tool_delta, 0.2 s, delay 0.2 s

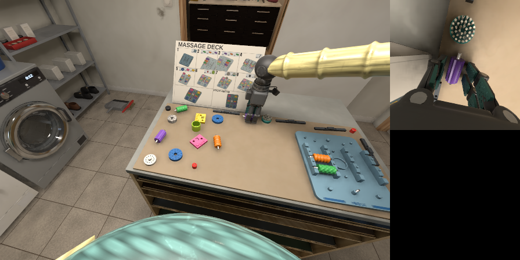R 262 503 568, 0 100 0, -20 0 -98, 45. Camera 538, 0 73 69, 100 0 0

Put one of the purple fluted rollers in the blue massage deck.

R500500500500500499500
